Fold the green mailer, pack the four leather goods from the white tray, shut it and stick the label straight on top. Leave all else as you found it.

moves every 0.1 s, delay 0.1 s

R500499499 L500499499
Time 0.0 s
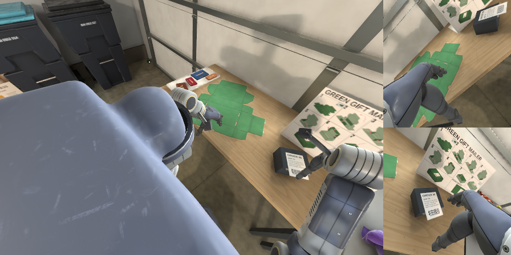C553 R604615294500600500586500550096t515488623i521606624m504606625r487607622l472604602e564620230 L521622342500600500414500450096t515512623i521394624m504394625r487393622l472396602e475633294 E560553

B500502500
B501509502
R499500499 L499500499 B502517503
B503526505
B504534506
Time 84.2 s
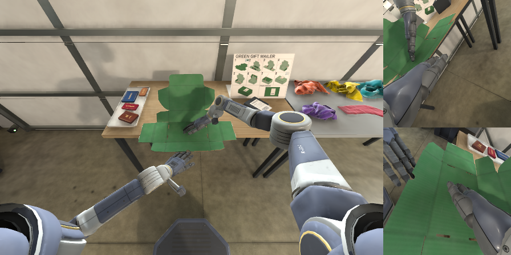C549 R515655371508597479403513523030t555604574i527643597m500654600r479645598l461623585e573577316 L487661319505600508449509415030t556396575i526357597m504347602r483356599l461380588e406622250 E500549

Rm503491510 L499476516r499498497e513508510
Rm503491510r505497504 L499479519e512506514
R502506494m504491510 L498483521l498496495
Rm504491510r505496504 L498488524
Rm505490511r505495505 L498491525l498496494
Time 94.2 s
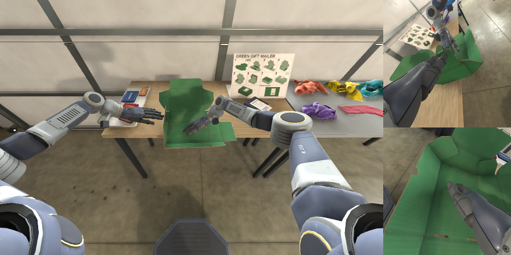C549 R515655370508597479403513522030t555604574i527643597m504653602r482645597l461623585e574577316 L440626364513599506407515466030t556396575i526356596m507347602r483355597l459376583e385570283 E500549

L515473504495503515500m498500500e517463524
Rm498493508r500499501 L527490505496503512500e521476525
Rm498493508 L537507505497502508500e523491526
L540518505498501505500m500501500e524501526
Rm498493508r500498502 L537524504499500504500m500501500e522506522
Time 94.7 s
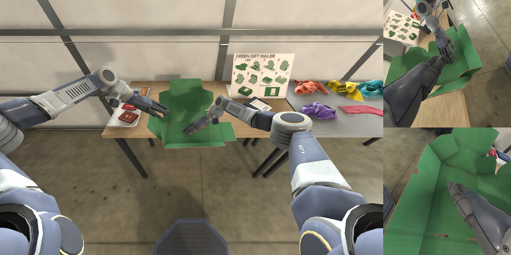C549 R515655370508597479403513522030t555604574i527643597m504654602r482645597l461623585e573577316 L448616366489599497405489471029t556396575i526356596m504349606r483355597l459376583e394554295 E500549

R501497497m498493507r500499502 L533530502m500501500e519511518
R502488496m498492508 L529536501m500495494e518518517
R508483495500501497500m499492507 L526538501e517520515
R517481492502502499500m500498502r500500499e524482495 L526538500
R529483488504504501500m501505495r500501499 L525537500
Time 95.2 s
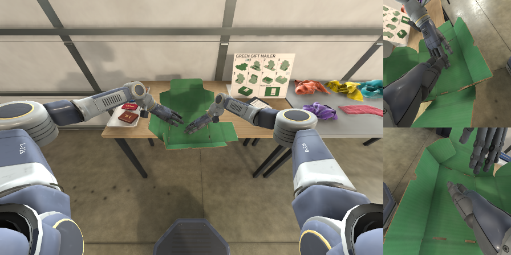C549 R516651369510597478404515522026t555604574i527643597m503647609r482644599l461623585e577573315 L466634368486599495406485471028t556396575i526356596m505351607r483355597l459376583e404560304 E500549

R538485485506505502500m501507493 L524537501
R542489483507505503500 L517533501
R541490484507506503500m501503497e544492470 L509526500m500501500
R540489485506506503500e539492468 L503521500m500497496
R539489485506505503500e535495466 L501519499
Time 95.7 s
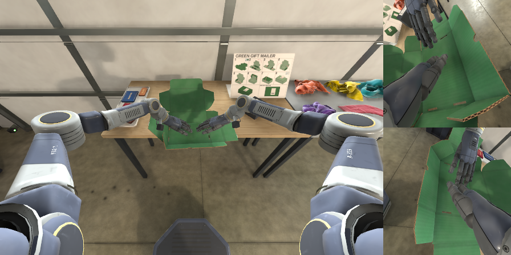C549 R535644362505599489406508532029t555604574i527643597m504653602r482645597l461623585e601566303 L476652369486599495406485471028t556396575i526356596m504350607r483355597l459376583e412572309 E500549

R540491485507505504500e532500464 L498515498m500497496
R540494484507506505500e530502460 Lm500504504
R539501481507506507500e528515453 Lm500504504
R537509476507506509500e524526447 L499505498m499505505
R534516472506506511500 Lm499504503
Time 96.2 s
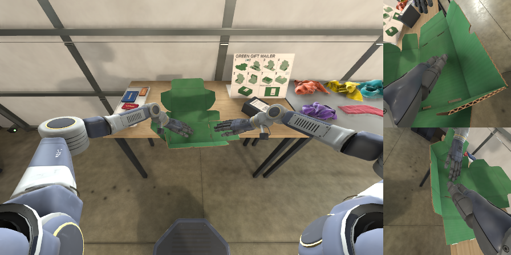C549 R557640355495600502410495542030t555604574i527643597m504654602r482645598l461623585e620567281 L477657370489599497405489470031t556396575i526356596m505344599r483355597l459376583e413576309 E500549

R532520471506506512500 Lm499505505
R527524470507507512500 Lm499506505
R520527469507508512500e491543444
R504532471506508511500e484541453 Lm500505503
R487536475506507509500e478540462
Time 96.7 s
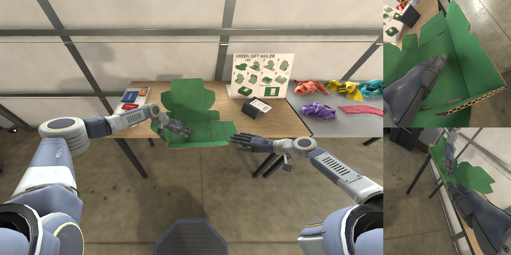C549 R572652339474595518420469551030t555604574i527643597m504654602r482645598l461623585e623590248 L477657370489599497405489470032t556396575i526356596m504343597r483355597l459376583e412576309 E500549

R479533481505506506500 Lm500506506
R481525486503505504500 Li501500501m500506508
R488514491501503502500 Lm500507508r500501501
R496505496500501501500 Li501501501m500507509
Li500502502m500508510r500501502
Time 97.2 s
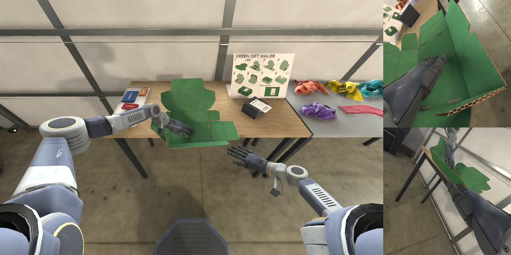C549 R564666330466590528430455556030t555604574i527643597m504654602r482645598l461623585e612606233 L477657370489599497405488470032t556396575i527356596m504343596r483354596l459376583e413576309 E500549

Li500502502m500508510
R499500500 Li500501500m500509511
R494504507501500500500 Lm500509511r500501501
R488509515502501502500 Lm500509511r500502502
R487502521502501502500 Lm500510512
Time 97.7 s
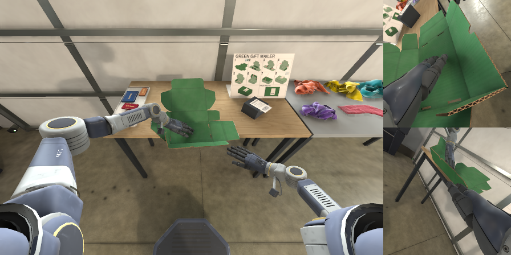C549 R564667332465589529431455556030t555604574i527643597m504654602r482645598l461623585e611607234 L477657370489599497405489470031t556396575i527357597m504344597r483355598l459376583e413576309 E500549

R490491523502501502500e501502521 Lr499500500
R491483522501500502500 Lm500509511
R491479519501499501500r500501499 Lm500511512r499500499
R489480515m500501499r500500499 Lr499499499
R487484511m500501498 Lm500513513r500500499
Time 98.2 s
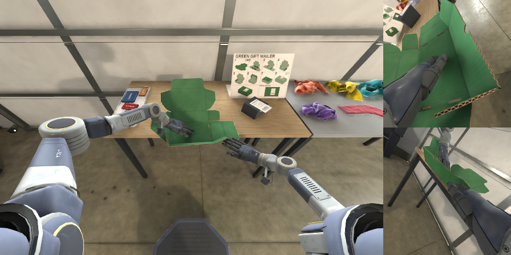C549 R558663343462587531432451555029t555604574i527643597m504652604r482645597l461623585e612609244 L477657370489599498405489470031t556396575i527357597m504343598r482355598l459376583e413576309 E500549

R493492505501500500500 Lm500512512
R500500499502500500500 Lm500513513r501501500
R514511492504501501500m500503497
R527520486505502501500m500503496e486515478 Lm500513513
R534527485506503500500e484516479 Lm500513514
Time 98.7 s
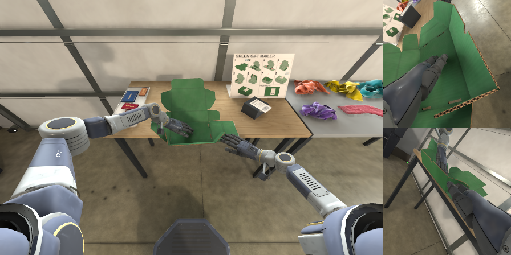C549 R557661345462586534433449554029t555604574i527643597m504652603r482645597l461623585e611610244 L477657370490599498405489470030t556396575i527357597m504345599r482356597l459376583e413576309 E500549

R534531487507503499500m500501500e481518485
R529534498510503497500m500500501e478520497 Lm500514514
R521536510512504495500m500499502e476521511 Lm501515515
R509528519509505495500e482516518
R500514523505504496500 Lm501515515
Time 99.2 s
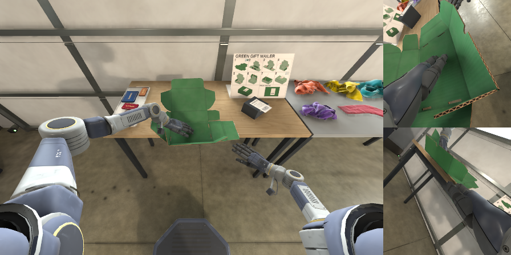C549 R574678343467580550434442549030t555604574i527643597m504654601r482645597l461623585e599620239 L477656370490599498405490470030t556396575i527357597m504345600r482356597l459376583e412576309 E500549

R495503523503503497500
R494499522502502498500 Lm500516515
R495498514
R498499505 Lm500516515
Lm500516515
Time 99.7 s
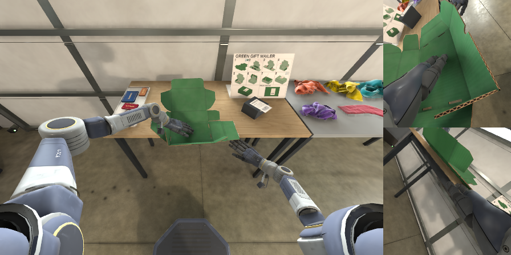C549 R573681354473578556434442548030t555604574i527643597m504654602r482645597l461623585e596623248 L477656370490599498405490470030t556396575i527357597m505346601r482356597l459376583e412576309 E500549

Lm500516515
R499498500
R499493500501500500500
R498486500502500501500 Lm500517515
R497481502502500502500e505497497
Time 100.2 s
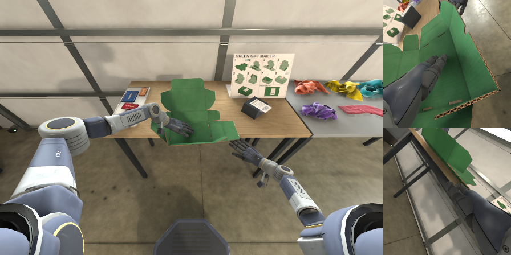C549 R573679355473578557434442548030t555604574i527643597m504654602r482645597l461623585e596623247 L477656370490599498405490470030t556396575i527357597m504346601r482356597l459376583e412576309 E500549

R497480506502499502500r500499501e507495502 Lm500517515
R498483514502497502500r500499502e507495514 Lm500516515
R496486521503494503500r500501500e506494528 Lm500516515
R494484526501492504500m500501498r500501500
R492480528498491505500e505488541
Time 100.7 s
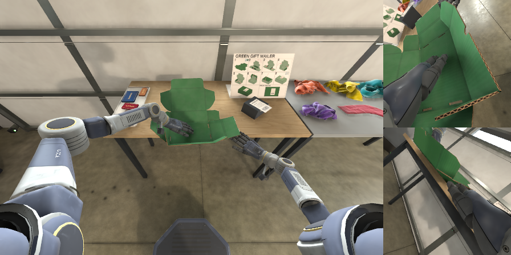C549 R571670362465574558434437541029t555604574i527643597m505652604r483645598l461623585e599620253 L477656370490600498405490470029t556396575i527357597m504347602r482356597l459376583e412576309 E500549

R488476525495489506500m499502497r500500499e504485542
R484474521493488506500r500499500e502482541
R480472514490488504500e501482534 L496507497497501506500m501515514
R478471507488488501500i500501499r500499500 L497507496
R475471502489488497500r500499500
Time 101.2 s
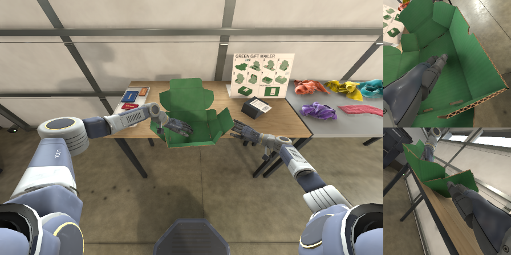C549 R562657372448577538432436536029t555604574i526642599m504653602r483642601l461623585e601612274 L477656370490600498405490470029t556396575i527357597m503347603r482356597l459376583e412576309 E500549

R471473499491488493500r499503496 L497507496
R468479498493488490500r499505494 Lm502514513
R468485499495488489500i502503497m501499501e501477526
R471490500496489488500i502503497e499475526 Lm503514513
R476493501496490486500
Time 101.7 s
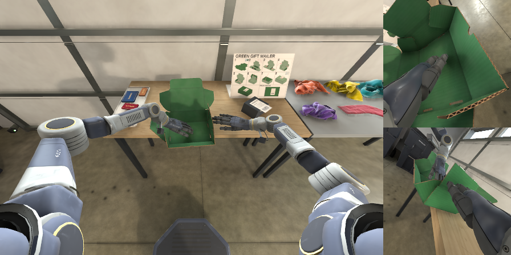C549 R547646372455588514416453527030t555604574i527644597m502653602r482642601l461623585e604599285 L477656370490600498405490470029t556396575i527357597m503347603r482356597l459376583e412576309 E500549

R481495501496492484500i500499500m503500500
R485495501497494483500i500499501r500499500
R487496501497495483500m504500501r500503496
R487497501497496484500 Lm502513512
R491498500498497489500m504499502
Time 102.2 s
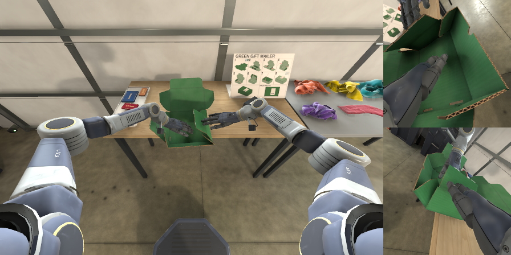C549 R539643372482598504403482519030t555604574i527644596m503654602r483641603l461623585e602586297 L477656370490600498405490470029t556396575i527357597m504347603r482356597l459376583e412576309 E500549

hold
R499501499500499498500m503500500
Rm503501499r500499500
Rm503500500r500503496 Lm502512511
Rm504501499e497505501
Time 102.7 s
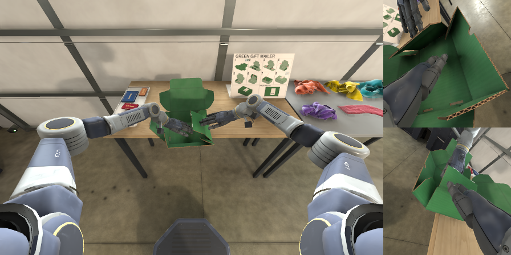C549 R538643372489599503402488517030t555604574i527644596m504654602r483640603l461623585e600582301 L477656370490600498405490470029t556396575i527357597m504348603r482356597l459376583e412576309 E500549

R498502499e494514500
Re492520498 Lm502511511
Re491521497
Re490521497
Rr500499500e488521498
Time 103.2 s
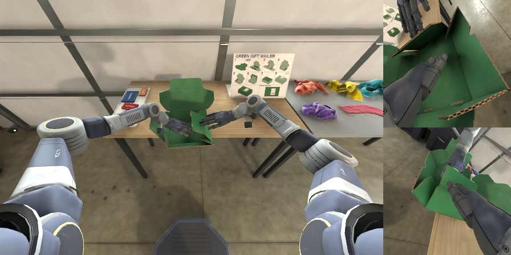C549 R538643372489599503402488518030t555604574i527644596m505654602r483642601l461623585e598589299 L477656370490599498405490470029t556396575i527357597m505347602r482356597l459376583e412576309 E500549

Rr499503496e487520498
R502501498500499502500m502501498e489519496 Lm502511511
R509499498501500507500e494518491
R518495497502503510500
R528490494502505510500r500503496 Lm501511511
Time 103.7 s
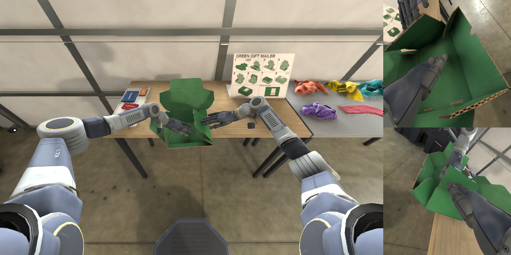C549 R540642372481598504404481518029t555604574i527644596m505652604r482642601l461623585e594600295 L477656370490600498405490470029t556396575i527357597m505347602r482356597l459376583e412576308 E500549

R534484491501507507500m502502496
R537479490500509502500m501502495
R536475485499511498500m500503494e523497476
R531469479498513495500m499503495
R523468473497514493500m498501500
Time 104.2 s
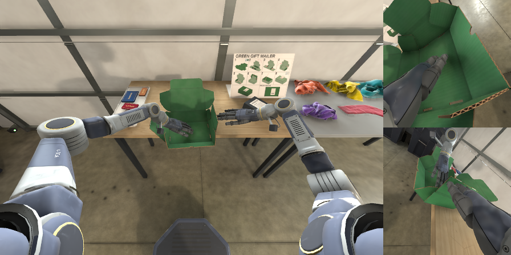C549 R558631366477597509409475534030t555604574i527644596m506653601r483642601l461623585e603603283 L477656370490599498405490470030t556396575i527357597m505346602r482356597l459376583e412576309 E500549

R513470468496515492500m498498503
R501475464495515492500m499498503
R488482460495516494500e511500474
R479489457495516496500 Lm501512511
R473493456496516496500
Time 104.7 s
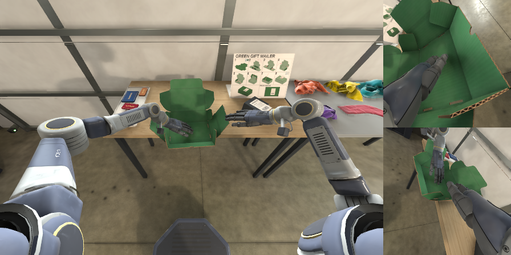C549 R561618347492599506421490561030t555604574i527644596m504653602r483642601l461623585e612602267 L477656370490599498405490470030t556396575i527357597m505346602r482356597l459376583e412576309 E500549

R472495459496514497500 L498502497
R476496465497512498500 L498493497
R483497475498509498500 L499483494497500505500m501512511e502481505
R491498488 L501475487496500505500m501510508e499474504
R497499496 L503468478495500506500m500499500e497468502
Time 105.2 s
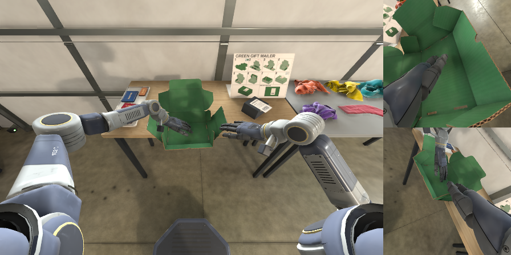C549 R549615329499600503437497577030t555604574i527644596m504653602r483642601l461623585e612606259 L477651368487599495406486470024t556396575i527357597m505358612r482356597l459376583e412572309 E500549

L505464470494499506500m499492493e495465500
L504466468494498505500m499491492
L504473473495498504500m499492492
L503482482496499503500
L501492492m500497497
